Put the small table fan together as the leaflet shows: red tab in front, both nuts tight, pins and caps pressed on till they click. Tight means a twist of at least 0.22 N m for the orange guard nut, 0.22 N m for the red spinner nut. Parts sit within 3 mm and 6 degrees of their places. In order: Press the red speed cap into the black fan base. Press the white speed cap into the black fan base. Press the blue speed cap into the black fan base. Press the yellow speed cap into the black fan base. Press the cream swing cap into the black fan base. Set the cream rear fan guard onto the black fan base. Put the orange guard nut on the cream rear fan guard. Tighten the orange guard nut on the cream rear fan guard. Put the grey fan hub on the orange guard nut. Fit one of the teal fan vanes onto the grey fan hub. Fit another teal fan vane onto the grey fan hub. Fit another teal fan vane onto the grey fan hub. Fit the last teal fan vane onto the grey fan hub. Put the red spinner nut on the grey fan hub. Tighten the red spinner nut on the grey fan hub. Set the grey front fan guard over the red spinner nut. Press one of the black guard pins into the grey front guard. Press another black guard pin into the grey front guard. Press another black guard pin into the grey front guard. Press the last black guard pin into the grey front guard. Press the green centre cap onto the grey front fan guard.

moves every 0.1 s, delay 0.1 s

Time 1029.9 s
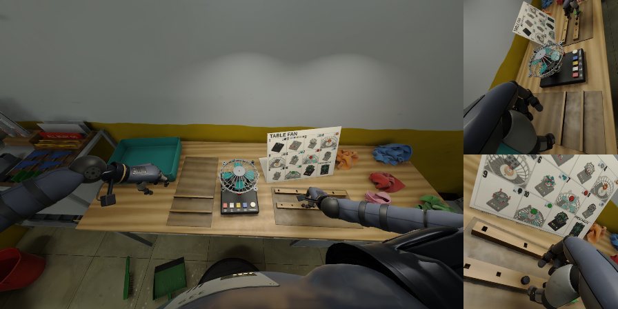C551 R591687331499600500530500595020t515522624i515571625m506543574r490540566l479539559e627583268 L428635322500600500416500445026t515481625i515425625m506457574r490460566l478461559e363571246

R500502500t500502500i500497500
R500512500500500499500t501506499i501496499
R500523500t500502500i500498500
R500526500t500506499i500495499m500500499
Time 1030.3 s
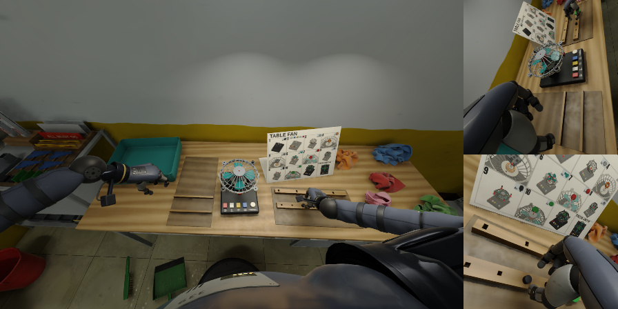C551 R591690331500600500530500595015t515526624i516569625m506543574r490540566l479539559e626585267 L428635322500600500416500445026t515481625i515425625m506457574r490460566l478461559e363571247

R500523500t500499501i499500501m500501500
R500513500t500505499i500496499
Rt500497501i500502501m500500501
R500500500t500498500i500501500
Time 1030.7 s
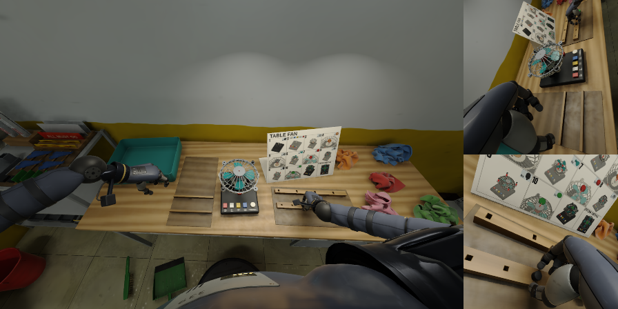C551 R591698331500600500530500595012t515528624i515567625m506544574r490540566l479539559e623593266 L428635322500600500416500445026t515481625i515425625m506457574r490460566l478461559e363571246

hold
Rt500505500i500496500
Ri500490500
Ri500493500
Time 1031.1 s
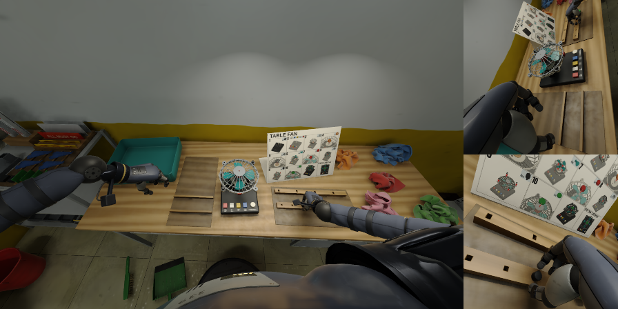C551 R591698331500600500530500595010t515529624i515565626m506543574r490540566l479539559e623593266 L428635322500600500416500445026t515481625i515425625m506457574r490460566l478461559e363571247

Rt500505500i500495500
Rt500502499i500498499
Rt500508498i501492498m500500498r500500499l500500499
Rt501512496i502487496m500500497r500500497l500500497
